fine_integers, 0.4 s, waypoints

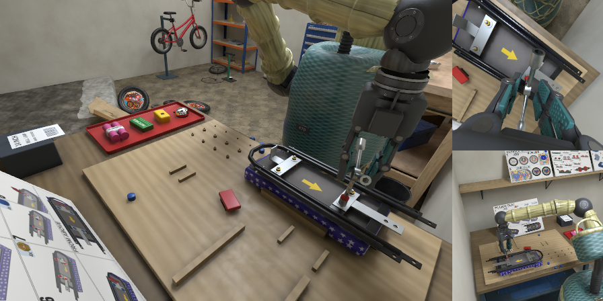R 572 332 160, 0 0 -100, -37 93 0, 34. Camera 978 428 415, -55 -62 -56, -77 64 5
57225,33181,15992,5903,-30829,-22,3397

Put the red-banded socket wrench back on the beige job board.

58359,30919,19525,5336,-30682,-210,3396
